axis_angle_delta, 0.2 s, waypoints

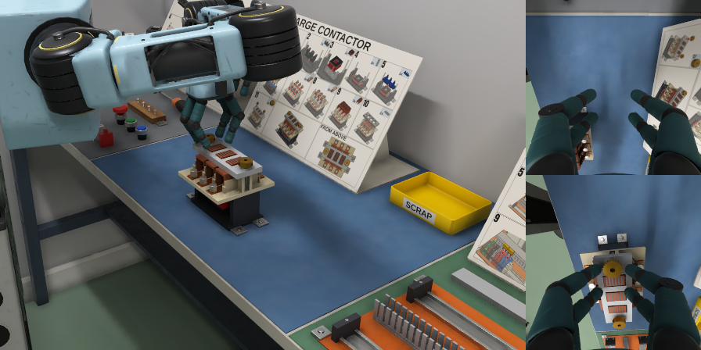R 330 -44 142, 2 -8 -100, 98 20 0, 31, tips 19 -23 131, 19 23 131, -19 24 131, -19 -23 131. L 413 133 161, 0 0 -100, 96 28 0, 45, tips 19 31 131, 19 -30 131, -19 -30 131, -19 30 131. Base. Camera 9 -1178 681, 31 83 -47, 94 -34 3

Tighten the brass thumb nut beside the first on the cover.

right position: 1.0 0.6 -0.2; rotation: -0.01 -0.01 1.00 38.5; gripper: 3.0; thumb: 0.0 0.0 0.0; index: 0.0 0.0 0.0; middle: 0.0 0.0 0.0; ring: 0.0 0.0 0.0
left position: 0.0 0.0 0.0; gripper: 4.4; thumb: 0.0 0.0 0.0; index: 0.0 0.0 0.0; middle: 0.0 0.0 0.0; ring: 0.0 0.0 0.0
base: 0.0 0.0 0.0
